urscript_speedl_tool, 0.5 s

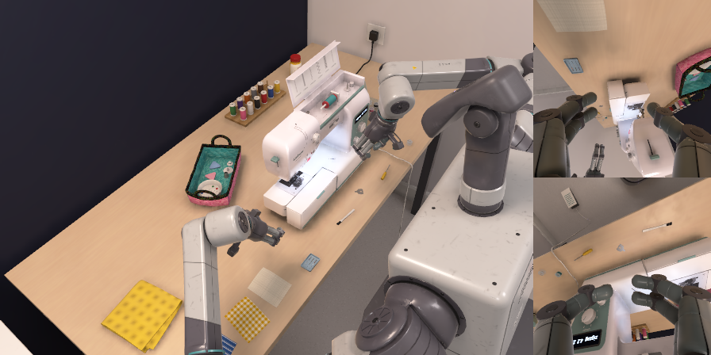R 251 880 978, -14 96 22, -84 0 -54, 22, tips 0 -20 130, 12 20 131, -12 19 130. L -62 900 735, 26 75 61, -77 -21 60, 69, tips 0 43 146, 12 -43 146, -12 -42 146. Camera 1072, -4 70 71, 100 6 0

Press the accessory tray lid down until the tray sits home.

speedl(in_tool([0.001, -0.004, -0.002, 0.00, 0.03, 0.00]), a=5) # right
rq_move(210) # right
set_thumb([0.000, 0.000, 0.000]) # right
set_index([0.000, 0.000, 0.000]) # right
set_middle([0.000, 0.000, 0.000]) # right
speedl(in_tool([0.000, 0.000, 0.000, 0.00, 0.00, 0.00]), a=5) # left
rq_move(117) # left
set_thumb([0.000, 0.000, 0.000]) # left
set_index([0.000, 0.000, 0.000]) # left
set_middle([0.000, 0.000, 0.000]) # left
